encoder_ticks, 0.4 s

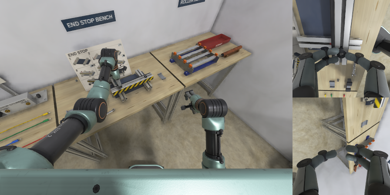R joints -7 3 135 1 -88 -16, 482 -248 1037, 64 -2 -77, 74 31 60, 20, tips 0 -19 130, 12 18 130, -12 18 131. L joints 51 -4 50 -3 -101 33, 654 195 986, 0 0 -100, -87 -50 0, 14, tips 0 18 130, 12 -13 131, -12 -13 131. Torso joints 820. Base. Head 0 54. Camera 127 0 1572, 58 0 -81, 0 -100 0
1971,2083,3579,2061,1047,1870,20,0,-19,130,12,18,130,-12,18,131,2625,1998,2620,2017,898,2421,14,0,18,130,12,-13,131,-12,-13,131,820,0,0,2048,2047,2666

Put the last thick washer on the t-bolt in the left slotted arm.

1971,2083,3579,2061,1047,1870,20,0,-19,130,12,18,130,-12,18,131,2620,1998,2617,2016,911,2421,0,0,13,127,12,-9,129,-12,-9,129,820,0,0,2048,2046,2665
